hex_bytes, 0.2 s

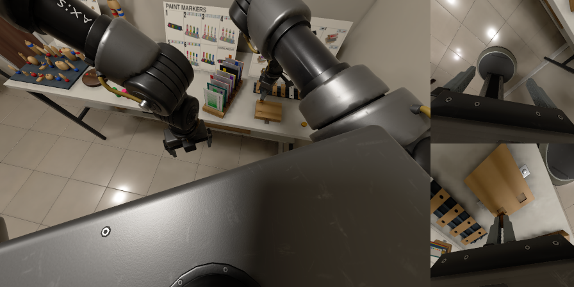R 243 550 523, 0 100 0, -57 0 -82, 6. L -80 449 193, 0 100 0, 95 0 31, 110. Base. Head -18 65. Camera 1429, 0 90 43, 100 0 0

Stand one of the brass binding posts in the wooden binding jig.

7F68028AF800800800F62800800800800800800000800800800800800
